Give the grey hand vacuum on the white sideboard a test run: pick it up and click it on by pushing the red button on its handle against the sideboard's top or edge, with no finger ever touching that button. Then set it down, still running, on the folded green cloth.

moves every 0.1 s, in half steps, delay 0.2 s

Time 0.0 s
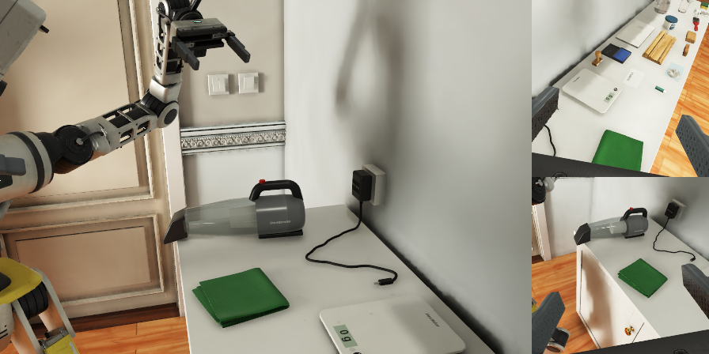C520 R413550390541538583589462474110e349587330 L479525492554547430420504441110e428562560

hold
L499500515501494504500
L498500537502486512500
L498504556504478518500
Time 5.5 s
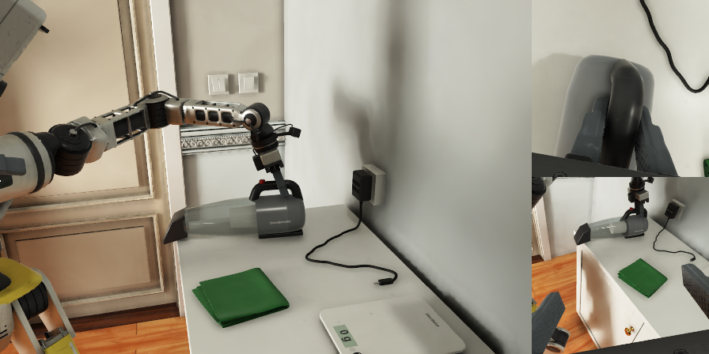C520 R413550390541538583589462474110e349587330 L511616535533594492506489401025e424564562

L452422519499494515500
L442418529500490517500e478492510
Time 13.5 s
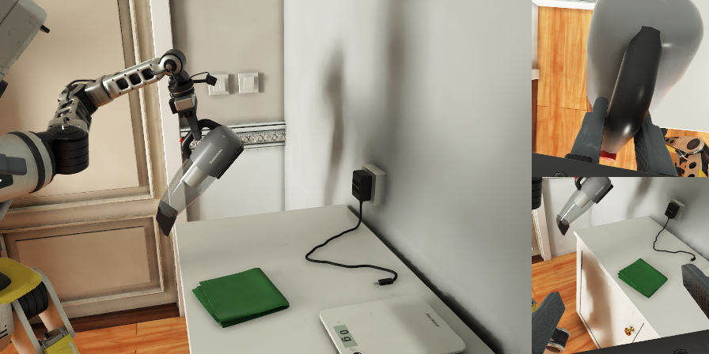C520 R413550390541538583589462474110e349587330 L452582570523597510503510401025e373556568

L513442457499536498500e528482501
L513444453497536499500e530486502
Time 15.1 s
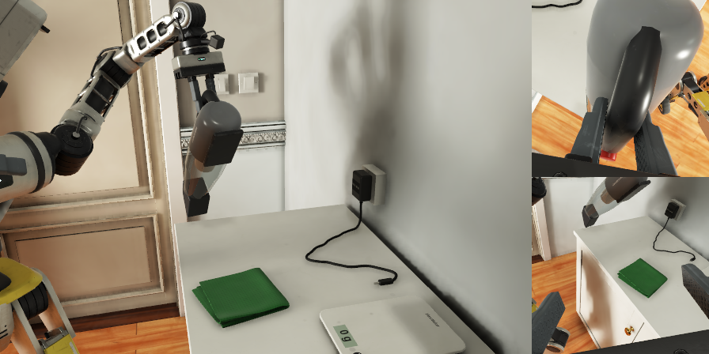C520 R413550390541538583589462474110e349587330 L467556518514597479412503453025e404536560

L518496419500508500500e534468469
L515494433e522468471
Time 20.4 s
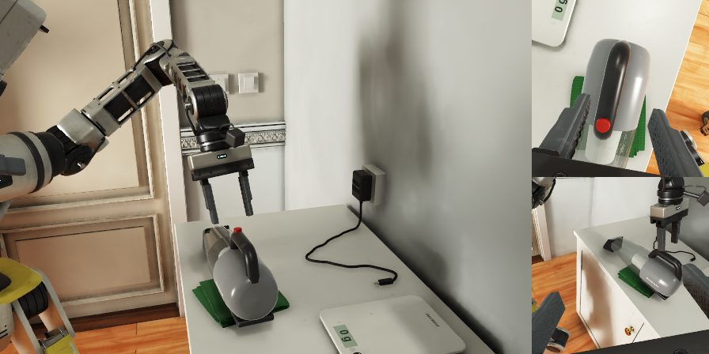C520 R413550390541538583589462474110e349587330 L482588448519594471406509467055e440527530

L495496504
hold
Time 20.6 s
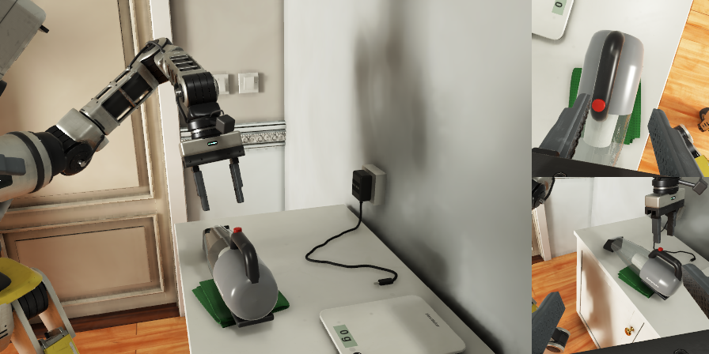C520 R413550390541538583589462474110e349587330 L479585451519594471406509467055e438527532

hold
L500500500
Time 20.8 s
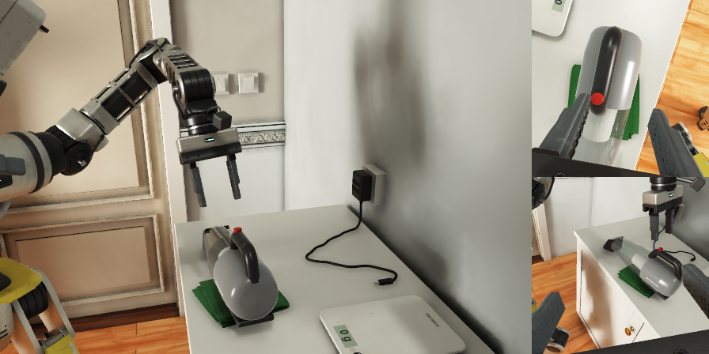C520 R413550390541538583589462474110e349587330 L479585451519594471406509467055e438527532

hold
hold
L502498499
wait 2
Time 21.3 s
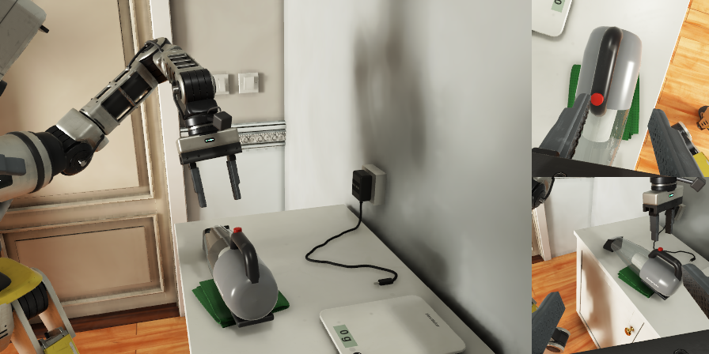C520 R413550390541538583589462474110e349587330 L479585451519594471406509467055e439527532

hold
hold
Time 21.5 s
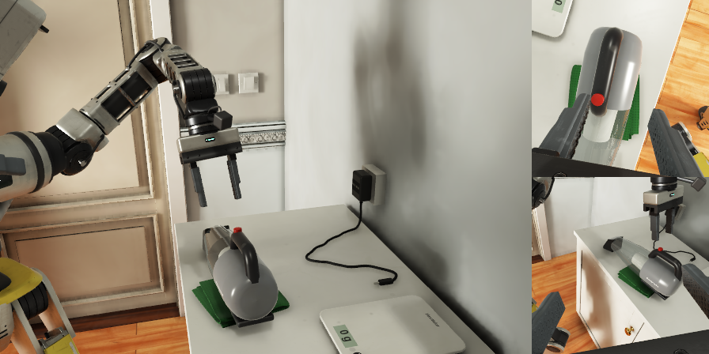C520 R413550390541538583589462474110e349587330 L479585451519594471406509467055e439527532

hold
hold
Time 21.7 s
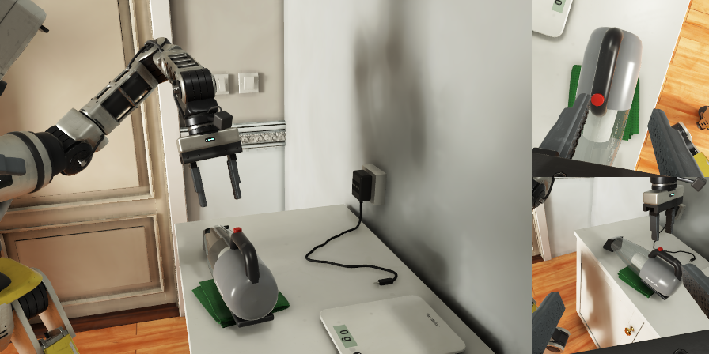C520 R413550390541538583589462474110e349587330 L479585451519594471406509467055e439527532

hold
hold
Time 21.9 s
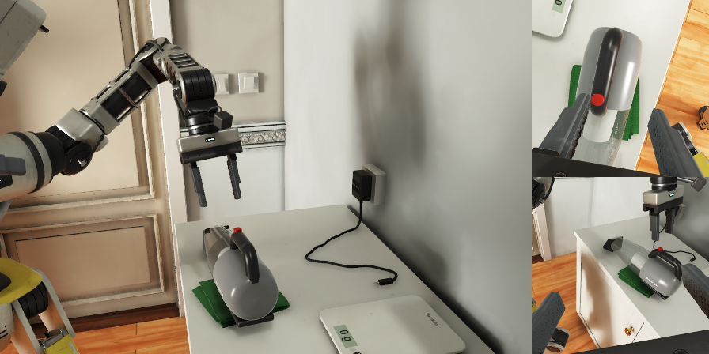C520 R413550390541538583589462474110e349587330 L479585451519594471406509467055e439527532

hold
hold
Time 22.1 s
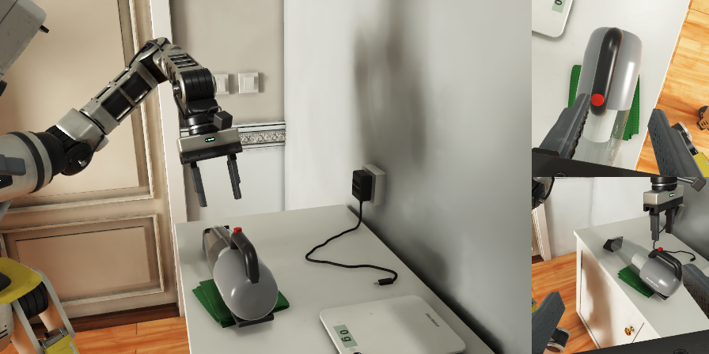C520 R413550390541538583589462474110e349587330 L479585451519594471406509467055e439527532

done
